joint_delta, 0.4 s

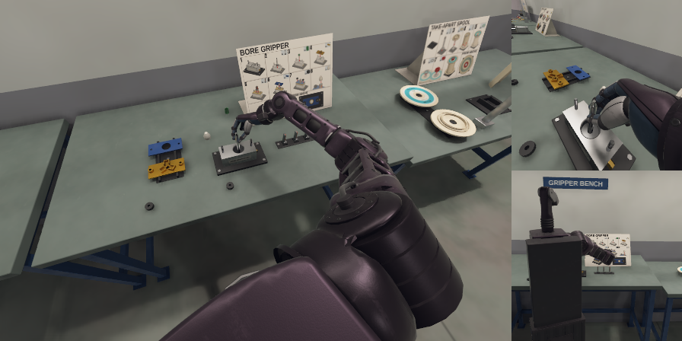R joints 27 53 -23 80 93 -56 -5, 527 -278 116, -7 55 -83, 98 18 4, 5, tips 13 31 104, 20 49 105, 5 48 106, -9 36 47, -18 35 43. Torso joints 759. Base. Camera 108 -46 618, 45 -33 -83, -60 -80 0

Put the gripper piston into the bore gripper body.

R495494500489501504486495t503514495i499493497m499493497r500499500l500500500
